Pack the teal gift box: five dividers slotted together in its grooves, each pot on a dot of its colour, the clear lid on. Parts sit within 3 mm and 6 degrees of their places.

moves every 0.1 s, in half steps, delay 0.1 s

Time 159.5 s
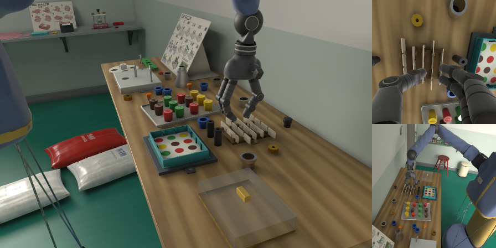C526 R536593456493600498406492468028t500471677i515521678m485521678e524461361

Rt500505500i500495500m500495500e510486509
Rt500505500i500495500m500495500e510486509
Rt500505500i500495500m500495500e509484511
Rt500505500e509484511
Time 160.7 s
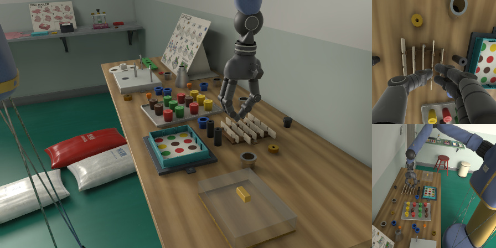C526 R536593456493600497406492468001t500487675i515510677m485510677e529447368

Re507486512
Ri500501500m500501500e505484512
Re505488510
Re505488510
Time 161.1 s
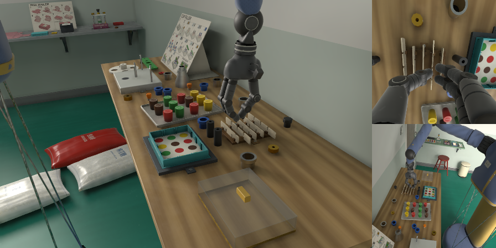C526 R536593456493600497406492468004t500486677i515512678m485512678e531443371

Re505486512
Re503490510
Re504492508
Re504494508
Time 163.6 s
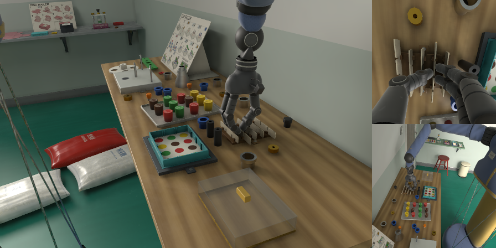C526 R537603454493600497406492467003t500487677i515512678m485512678e532451371

Rt500505500i500495500m500495500
Ri500495500m500495500
Rt500503499i500498499m500498499
Rt500506496i500496497m500496497
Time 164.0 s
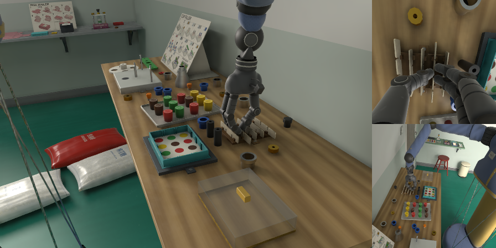C526 R537603454493600497406493467000t500489677i515510679m485510679e532451372

Rt500510495i500493496m500493496
hold
hold
R496486500e498506492
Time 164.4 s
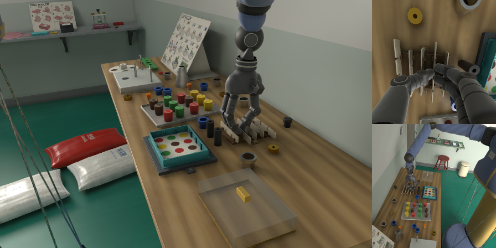C526 R537603454493600497406493467000t500490676i515510678m485510678e532451372

R496474500e497506482
R498464500e497506480
R496456500e497498480
R486440497
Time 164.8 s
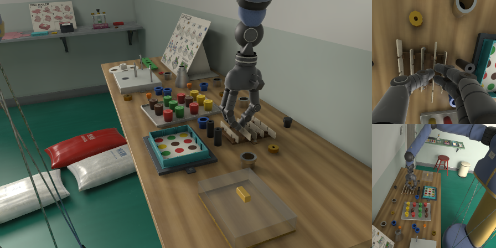C526 R537599454493600497406493467000t500490676i515510678m485510678e532451368

R468430492
R439446481
R415464470
R402484465e494500466
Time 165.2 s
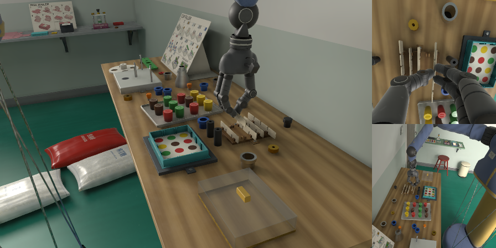C526 R531587452494600498406493467000t500490676i515510678m485510678e531446361

R398494465e493502472
R400498465e493506474
R400498465
R398498465500500504500
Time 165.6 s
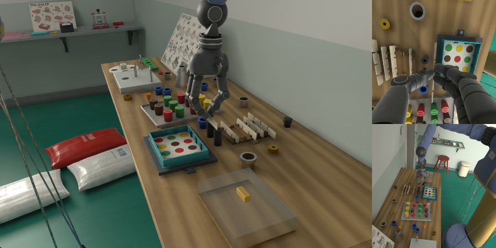C526 R510585444494600497406493467000t500490676i515510678m485510678e529446354

R400502465
R413518469e494524492
R433532478e498526504
R462532490
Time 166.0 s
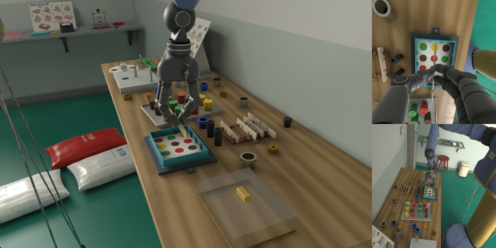C526 R489587436493600497406492467000t500490676i515510678m485510678e528450350

R486524495
R496510500
R498502500
hold
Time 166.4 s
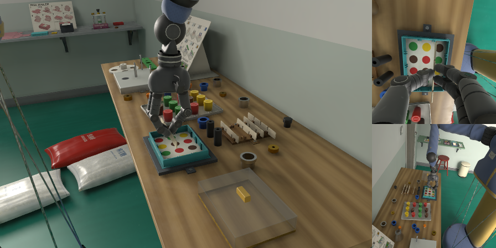C526 R485593435492600497406492467000t500490676i515510678m485510678e528454351

hold
hold
R500500498
R500506496
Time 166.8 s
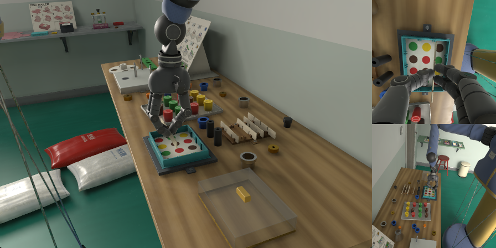C526 R485593435492600497406492467000t500490676i515510678m485510678e528454351

R500508496
R500508498
R500506498
R498506498500500498500
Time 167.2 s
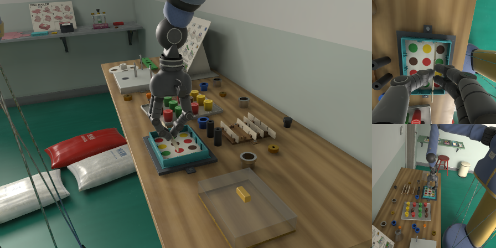C526 R486595434492600497406492467000t500490676i515510678m485510678e528455351

R498508500
R496508500
R496508500
R498508500
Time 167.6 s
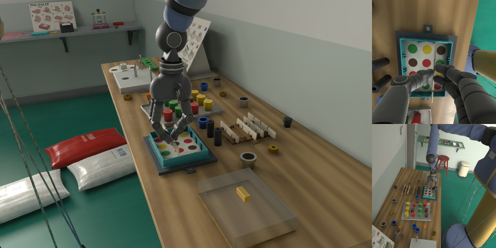C526 R486597433493600497406492467000t500490676i515510678m485510678e528456351

R498508502
R498508502
R498510500
R498510500
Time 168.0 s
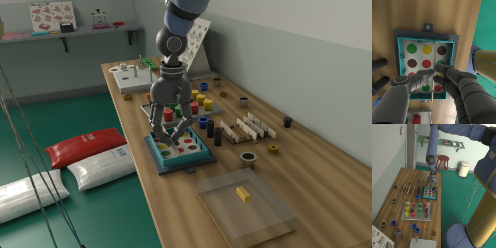C526 R486600434493600497406492467000t500490676i515510678m485510678e528458351

R496508500
R496508500
R496508500
R498506502
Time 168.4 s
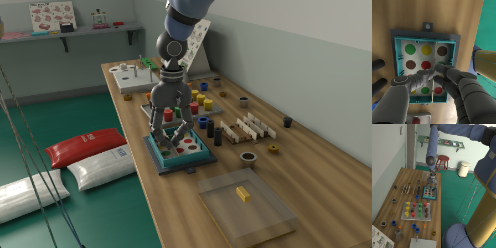C526 R486603433493600497406492467000t500490676i515510678m485510678e528459352

R498504502e500500502
R498502502
hold
hold
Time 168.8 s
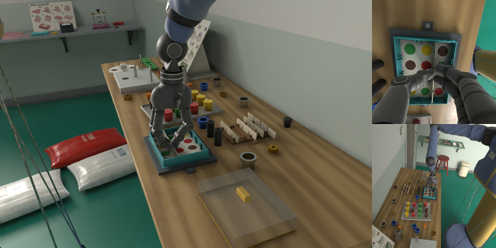C526 R486603434493600497406492467000t500490676i515510678m485510678e528459353

R498498500
hold
hold
hold
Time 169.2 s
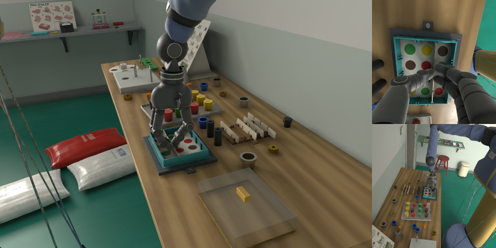C526 R486603434493600497406492467000t500490676i515510678m485510678e528459353

hold
hold
Rt500505498i500496499m500496499
Rt500501500i500499500m500499500
Rt500499500i500501500m500501500
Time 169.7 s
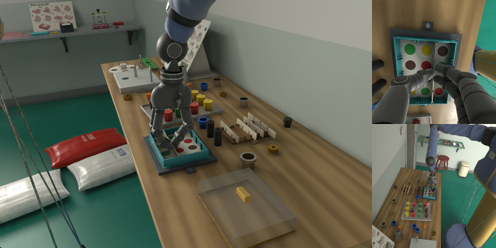C526 R486603434493600497406492467000t500489676i515510678m485510678e528459353

Rt500497500i500503500m500503500
hold
hold
Rt500498500
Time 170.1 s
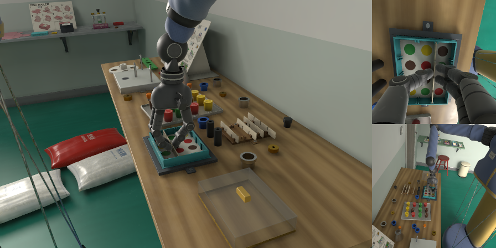C526 R486604434493600497406492467004t500486676i515513678m485513678e528459353

hold
R496492500i500501500m500501500
R498484500
R498474502
R496466502
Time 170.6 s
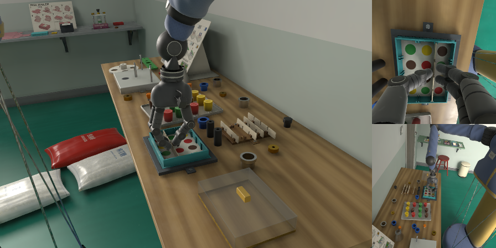C526 R486601433493600497406492467006t500485676i515514678m485514678e528459352

R506458504t500502500i500499500m500499500
R527446511t500505499i500496499m500496499
R551450521t500501500i500499500m500499500
R575470530e504470504
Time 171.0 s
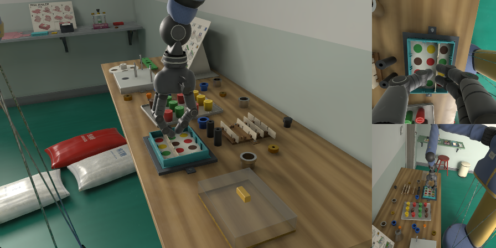C526 R490592435493600498406493467002t500488676i515512678m485512678e528454350

R592488539e507476518
R600494541
R598496539
R596496539
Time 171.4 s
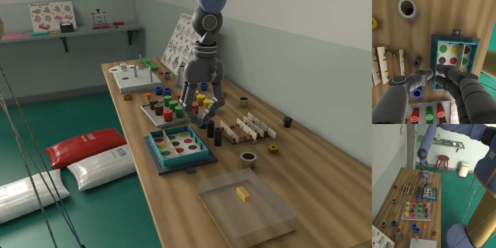C526 R510590443492600497406492467003t500487676i515512678m485512678e529449353

R596496539e508494534
R596496537e510492543
R596496539
R598498539
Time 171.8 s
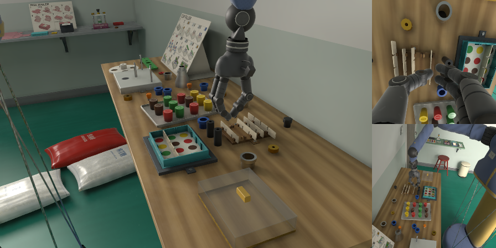C526 R532589452492600497406491467003t500487676i515513678m485512678e531447361

R596504539
R594512537e509510561
R577524530
R543532518
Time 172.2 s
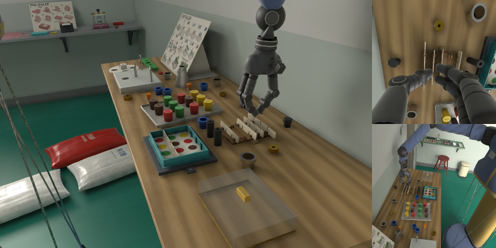C526 R553592460492600497406491467003t500487676i515513678m485512678e532448373

R514530505500500496500
R500514500
hold
hold
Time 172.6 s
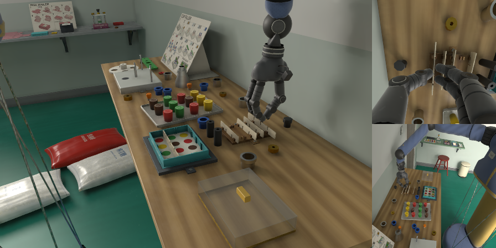C526 R557597462493600497406492467003t500487676i515513678m485512678e533452378

R496498500
hold
hold
hold
R496498500
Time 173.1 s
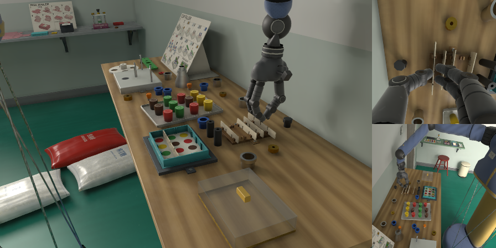C526 R557597462493600497406493467003t500487676i515513678m485512678e533452378

hold
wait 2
R496506500
R496518498
R496524498
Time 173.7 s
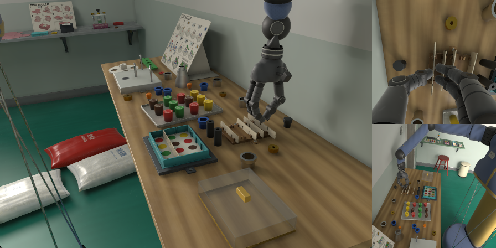C526 R557599461493600497406493467003t500487676i515513678m485512678e533452378

R498522500
R498514500
R496506500
hold
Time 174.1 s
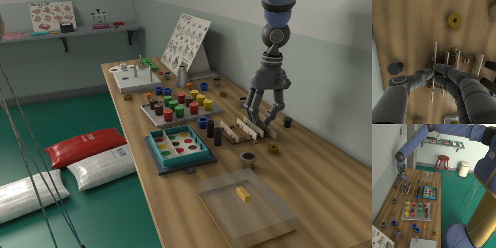C526 R557603461493600497406493467003t500487676i515513678m485512678e533455379

hold
Rt500504500i500496500m500496500
Ri500495500m500495500
Rt500505500i500495500m500495500
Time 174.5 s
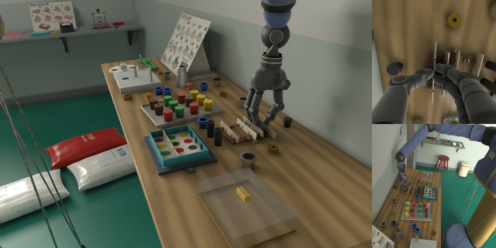C526 R557604461493600497406493467001t500488677i515511678m485511678e533456379

Rt500502499i500499499m500499499
Rt500506497i500497498m500497498
Rt500509495i500494496m500494496
Ri500493497m500493497
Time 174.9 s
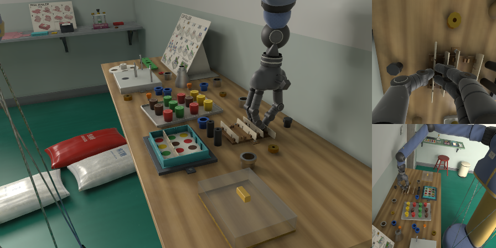C526 R557604461493600497406493467000t500489676i515510678m485510678e533456379

Rt500509496i500492497m500492497
hold
hold
R498494502
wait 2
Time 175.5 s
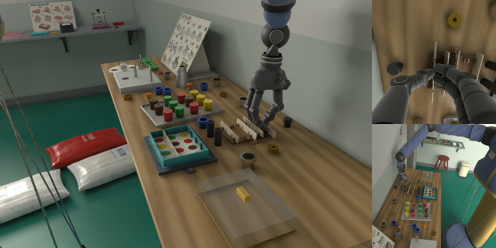C526 R557603461493600497406493467000t500490676i515510678m485510678e533456379

hold
R496486500
R496474500
R498462500
R496454498
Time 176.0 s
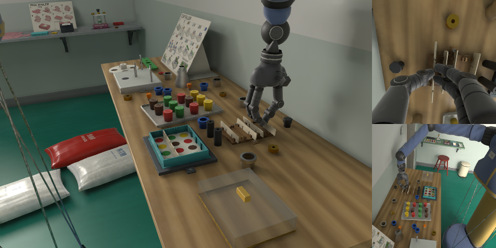C526 R557600461493600497406493467000t500490676i515510678m485510678e533454378

R482442495e499470482
R465438488e499466474
R439450479
R414472467
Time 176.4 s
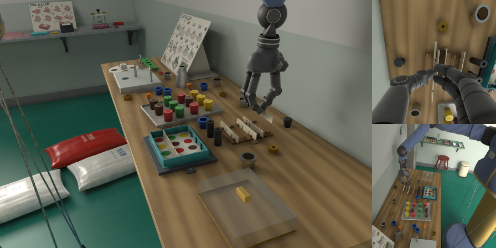C526 R552589459494600498406493467000t500490676i515510678m485510678e532447373

R404488465500500502500
R402496463e492504456
R402498463e492504460
R400498465e494504464
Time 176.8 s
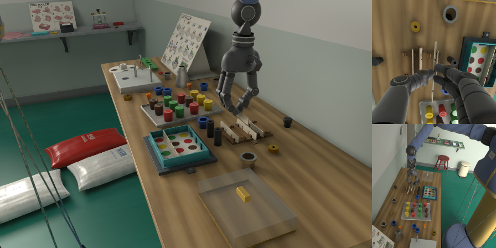C526 R532587451494600498406493467000t500490676i515510678m485510678e531446361

R400498463e492508466
R402498463e492508468
R402498463
R404506465
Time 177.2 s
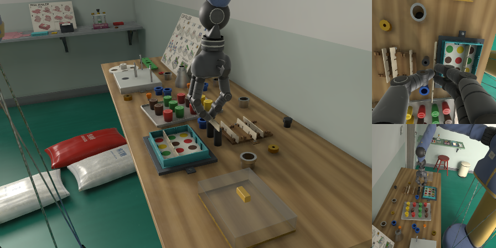C526 R511587443494600498406493467000t500490676i515510678m485510678e529447354

R421522472
R441536479
R466536490
R486524497500500502500
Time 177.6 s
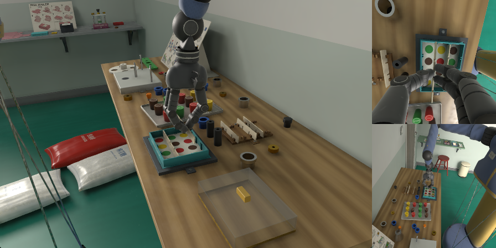C526 R496593437493600497406493467000t500490676i515510678m485510678e528452350

R496510500e500502500
hold
hold
hold
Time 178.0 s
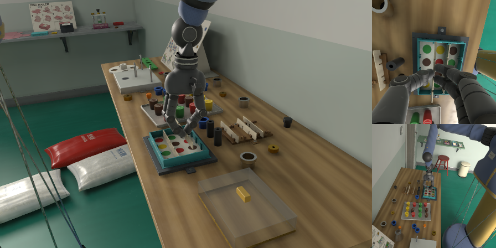C526 R495595437492600497406492467000t500490676i515510678m485510678e528453351

R498498500
R498502500
R498504502
R498506502
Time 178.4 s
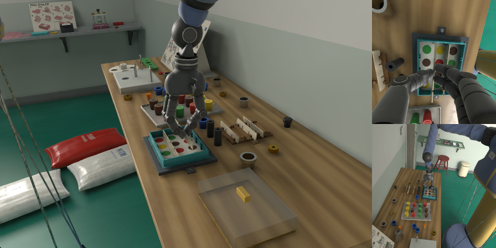C526 R495596437492600497406492467000t500490676i515510678m485510678e528454351

R498508500
R496508500
R496508500
R498508500
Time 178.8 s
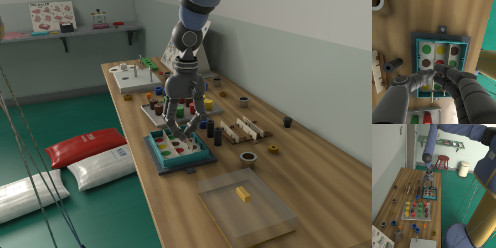C526 R495598437492600497406492467000t500490676i515510678m485510678e528455352

R498508500
R498508502
R496508502
R496508500
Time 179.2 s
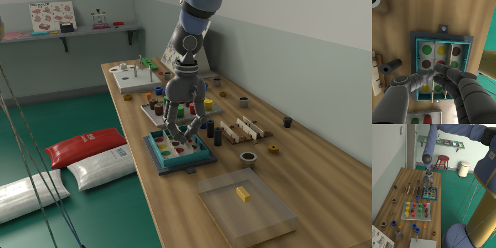C526 R495600437492600497406492467000t500490676i515510678m485510678e528456353

R498510500
R498510500
R498508502
R498506502
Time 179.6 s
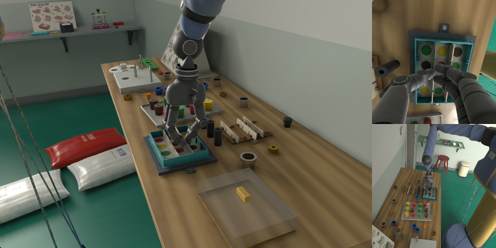C526 R495603437492600497406492467000t500490676i515510678m485510678e528458353

R498504502
hold
R498498500
hold
hold
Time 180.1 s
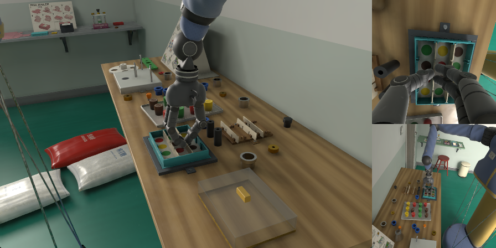C526 R495603437492600497406492467000t500490676i515510678m485510678e528458353

hold
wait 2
R496498500t500508497i500494498m500494498
Rt500503499i500497499m500497499
Rt500499500i500501500m500501500
